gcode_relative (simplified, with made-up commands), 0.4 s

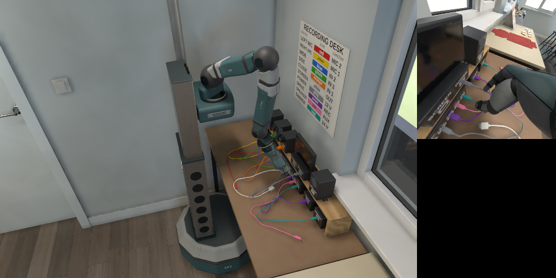R 315 -311 163, 42 15 -89, -2 -98 -17, 17, tips 15 25 125, 15 69 125, 7 44 74. Base. Camera -186 -1339 1219, 11 79 -60, 97 -21 -9

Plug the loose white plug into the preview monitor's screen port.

G91 G1 X-6.3 Y4.9 Z-8.6 A-1.0 B1.1 C1.4 S16.8
